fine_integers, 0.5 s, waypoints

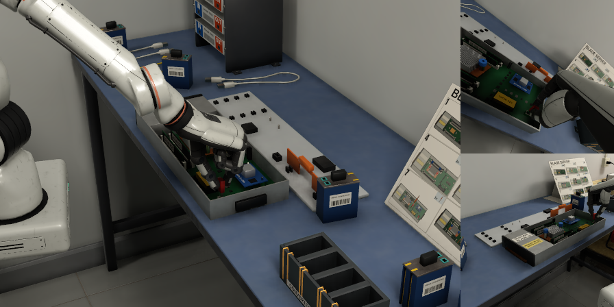R 517 -120 949, 6 1 -100, 98 18 6, 0, tips 21 54 176, 23 80 178, 9 64 89, -14 60 80, -31 59 73. Base. Camera 286 -1494 1805, 16 86 -49, 98 -19 -2
51673,-11972,94912,19921,23835,730,0,2095,5409,17617,2275,7970,17807,927,6435,8944,-1411,6035,7993,-3114,5909,7261,0,0,0

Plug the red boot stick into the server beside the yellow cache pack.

51646,-11904,94210,19917,23834,728,0,2297,7381,16863,2555,6076,17059,921,6425,8915,-1418,5984,8038,-3022,5853,7309,0,-1,0
